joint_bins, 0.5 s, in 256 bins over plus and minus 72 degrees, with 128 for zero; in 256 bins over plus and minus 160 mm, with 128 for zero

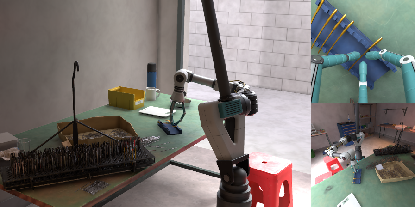R joints 99 53 -70 91 -97 96 51, 661 -243 51, 11 5 -99, -96 25 -9, 12, tips 0 -13 200, 11 6 199, -11 6 200. Torso joints 134. Base. Camera -1056 1460 843, 72 -65 -27, -67 -74 1

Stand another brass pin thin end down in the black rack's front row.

102 160 140 141 155 79 32 18 128 128 128 128 128 128 128 128 128 128 128 128 128
